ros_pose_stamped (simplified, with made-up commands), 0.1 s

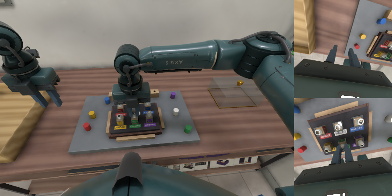R 403 9 107, 0 0 -100, 0 -100 0, 12. L 429 278 161, 1 1 -100, -1 -100 -1, 36. Base. Camera 110 -8 476, 70 -7 -71, -10 -99 0
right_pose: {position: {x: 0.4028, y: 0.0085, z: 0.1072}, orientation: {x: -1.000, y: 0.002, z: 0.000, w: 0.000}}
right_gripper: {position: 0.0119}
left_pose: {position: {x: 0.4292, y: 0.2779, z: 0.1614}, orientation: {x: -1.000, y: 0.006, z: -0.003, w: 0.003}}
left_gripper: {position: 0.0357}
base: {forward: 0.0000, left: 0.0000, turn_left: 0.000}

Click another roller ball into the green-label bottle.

right_pose: {position: {x: 0.4028, y: 0.0085, z: 0.1082}, orientation: {x: -1.000, y: 0.002, z: 0.001, w: 0.001}}
right_gripper: {position: 0.0339}
left_pose: {position: {x: 0.4387, y: 0.2628, z: 0.1584}, orientation: {x: -1.000, y: 0.006, z: -0.003, w: 0.003}}
left_gripper: {position: 0.0247}
base: {forward: 0.0000, left: -0.0001, turn_left: 0.000}
